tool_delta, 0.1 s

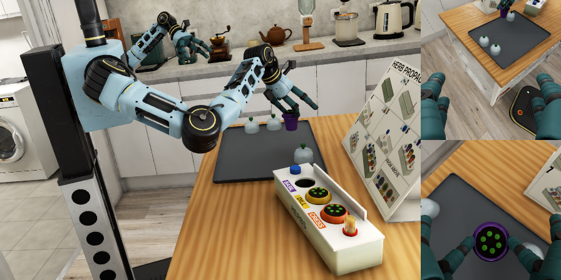R 211 383 1079, 46 84 29, 53 1 -85, 112, tips 19 -80 124, 19 79 125, -19 29 132, -19 -29 133. L -96 246 1501, 50 66 -56, -72 -3 -69, 112, tips 19 66 131, 19 -66 131, -19 -66 131, -19 66 131. Camera 1385, -6 39 92, 99 15 0

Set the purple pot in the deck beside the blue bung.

R469559464485499521500t500500500i500500500m500477494r500523494 L500500500500500500500
